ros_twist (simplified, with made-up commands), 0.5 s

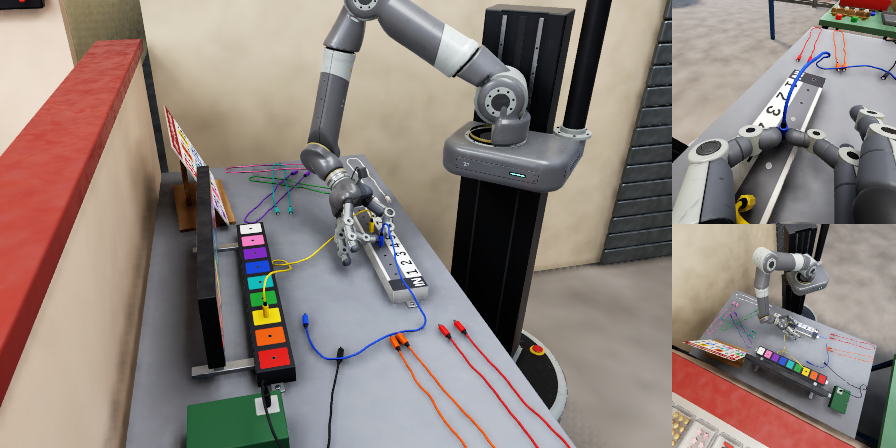R 341 -167 859, 30 81 -51, 93 -36 -2, 4, tips 0 -15 159, 30 95 176, 0 12 162, -30 94 176. Base. Camera 1370 367 1535, -74 -47 -48, -53 85 -1

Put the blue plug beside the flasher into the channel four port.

twist: {linear: {x: 0.002, y: 0.000, z: -0.025}, angular: {x: 0.00, y: 0.00, z: 0.00}}
gripper: {position: 0.000}
thumb: {thumb_x: 0.000, thumb_y: 0.006, thumb_z: -0.006}
index: {index_x: 0.000, index_y: 0.000, index_z: 0.000}
middle: {middle_x: 0.000, middle_y: -0.008, middle_z: -0.008}
ring: {ring_x: 0.000, ring_y: 0.000, ring_z: 0.000}
cmd_vel: {linear: {x: 0.000, y: 0.000}, angular: {z: 0.000}}
